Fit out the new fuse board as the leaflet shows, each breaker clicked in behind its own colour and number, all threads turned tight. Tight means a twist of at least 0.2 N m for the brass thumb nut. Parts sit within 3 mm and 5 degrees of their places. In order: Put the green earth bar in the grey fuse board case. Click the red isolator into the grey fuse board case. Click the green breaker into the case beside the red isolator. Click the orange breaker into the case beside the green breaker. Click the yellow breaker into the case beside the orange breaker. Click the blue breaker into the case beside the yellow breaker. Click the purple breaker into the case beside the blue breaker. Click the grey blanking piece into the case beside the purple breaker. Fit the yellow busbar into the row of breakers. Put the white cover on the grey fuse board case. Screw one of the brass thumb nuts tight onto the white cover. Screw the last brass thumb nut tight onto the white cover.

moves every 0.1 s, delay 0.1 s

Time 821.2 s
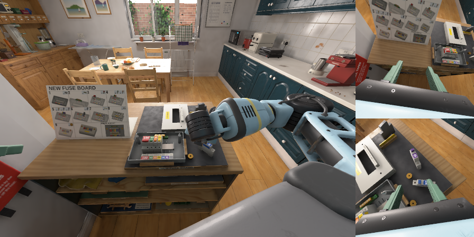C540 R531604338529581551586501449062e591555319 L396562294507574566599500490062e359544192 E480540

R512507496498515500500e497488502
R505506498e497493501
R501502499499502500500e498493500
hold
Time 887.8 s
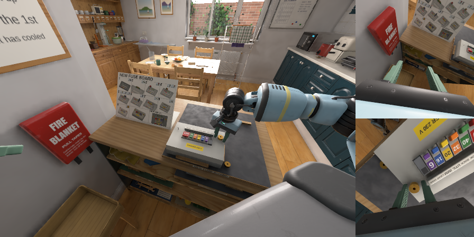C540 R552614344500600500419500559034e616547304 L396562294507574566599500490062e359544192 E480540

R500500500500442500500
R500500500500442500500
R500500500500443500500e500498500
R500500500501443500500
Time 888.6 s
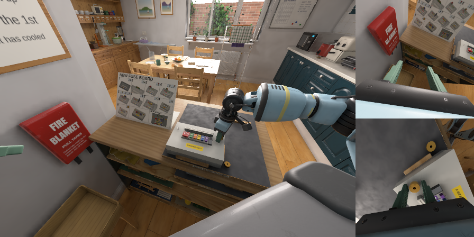C540 R552614345501600500435500424034e616547305 L396562294507574566599500490062e359545192 E480540

hold
R500500500500501500466
R500500500500507500500
R500500500500516500500
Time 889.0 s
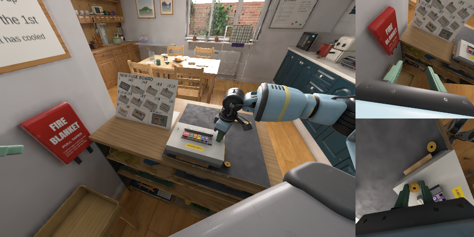C540 R552614344500600500434500424025e616547304 L396562294507574566599500490062e359544192 E480540

R500500500500533500500e500497500
R500500500500549500500
R500500500500556500500
R499500500500558500500
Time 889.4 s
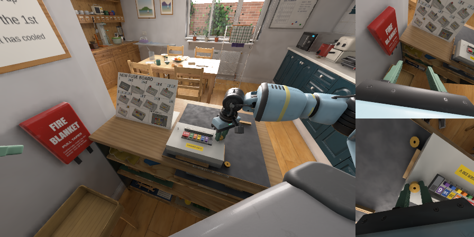C540 R552614345500600500404500472024e616547304 L396562294507574566599500490062e359544192 E480540

R499500500500558500500e499498501
R499500500500557500500
R499500500500557500500
R499500500500558500500
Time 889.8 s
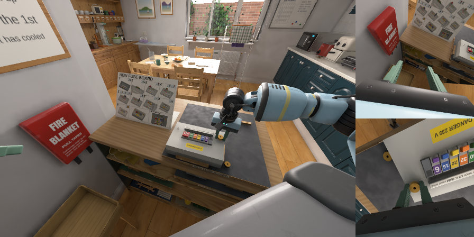C540 R552614344501600500417501555024e616547304 L396562294507574566599500490062e359544192 E480540

R498500500499558501500e500499500
R498500500500557501500
R498500500500557500500
R498500501500558500500
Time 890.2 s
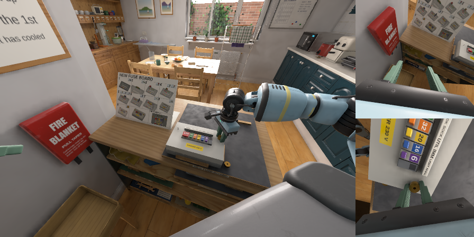C540 R552614344501600500489500599024e616547304 L396562294507574566599500490062e359544192 E480540

R498500501500558500500e499498501
R498500501500557501500
R498500501500557501500
R498500502500558500500
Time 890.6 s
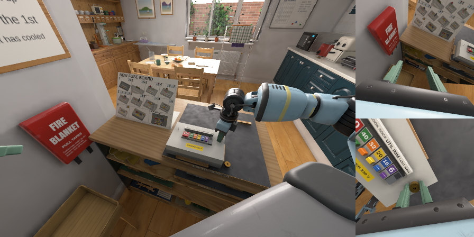C540 R552614344501600500569500572024e616547304 L396562294507574566599500490062e359544192 E480540

R498500502500558500500e499498501
R498500502500557501500
R499500502500557501500
R499500502500558500500
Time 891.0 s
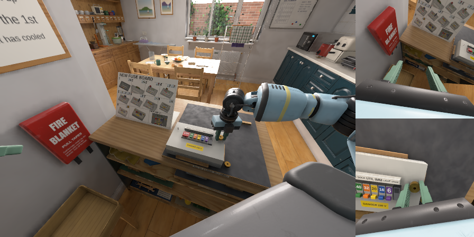C540 R552614344501600499600499493024e616547304 L396562294507574566599500490062e359544192 E480540

R499500502500558500500e500498500
R499500502500557500500
R499500502500557500500
R500500502500558500500
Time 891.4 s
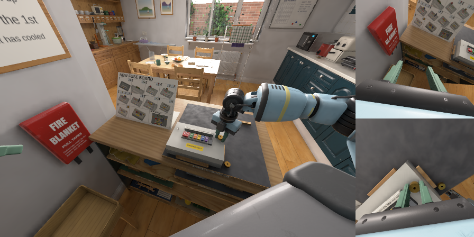C540 R552614344500600499559499419024e616547305 L396562294507574566599500490062e359544192 E480540

R500500501500558500500e500498500
R500500501500554500500
R500500501500533500500
R500500501500511500500
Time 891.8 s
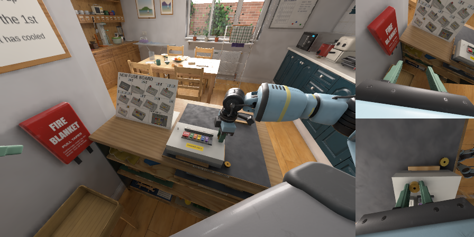C540 R552614344500600500482500402024e616547304 L396562294507574566599500490062e359544192 E480540

hold
hold
R500500500500493500510
R500500500500484500500
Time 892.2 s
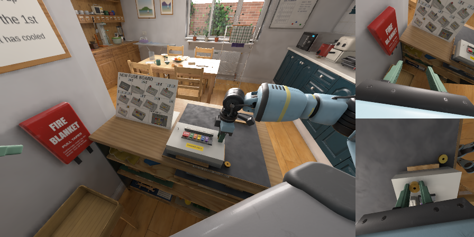C540 R552614344500600500480500402024e616547304 L396562294507574566599500490062e359544192 E480540

R500500500500467500500
R500500500500451500500
R500500500500444500500e500498500
R500500500501442500500
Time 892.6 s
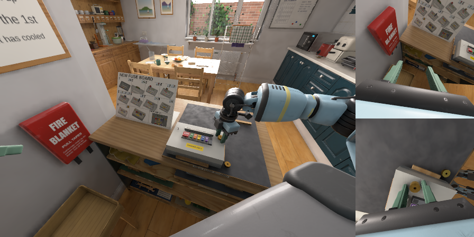C540 R552614344500600499526499403034e616548304 L396562294507574566599500490062e359544192 E480540

R500500501501442500500
R500501500500443500500e500499500
R500500500500443500500
R500499500500443500500
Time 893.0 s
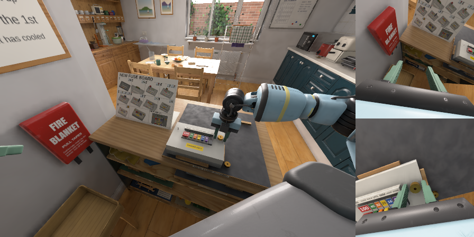C540 R552614345500600500595500468034e616547304 L396562294507574566599500490062e359545192 E480540

R500500500500443500500
R500500500501442500500e500498500
R500500500501442500500
R500500500500443500500
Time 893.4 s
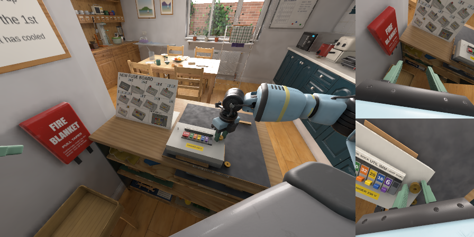C540 R552614344501600500591500543034e616547304 L396562294507574566599500490062e359544192 E480540

R500500500500443500500
R500500500500443500500e500498500
R500500500500443500500
R500500500500442500500
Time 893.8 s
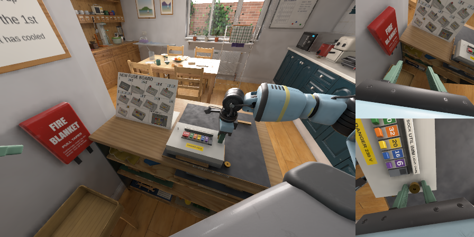C540 R552614344501600500515500599034e616547304 L396562294507574566599500490062e359544192 E480540

R500500500500442500500e500499500
R500500500500443500500
R500500500500443500500
R500501500500443500500e500499500
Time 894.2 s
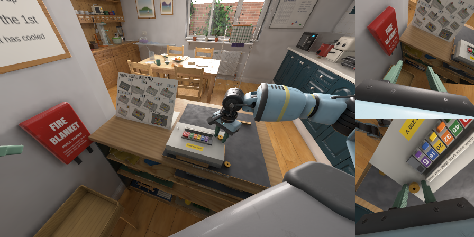C540 R552614344501600500434501575034e616547305 L396562294507574566599500490062e359544192 E480540

R500500500500443500500
R500499500500442500500
R500500500500442500500
R500500500500443500500e500498500
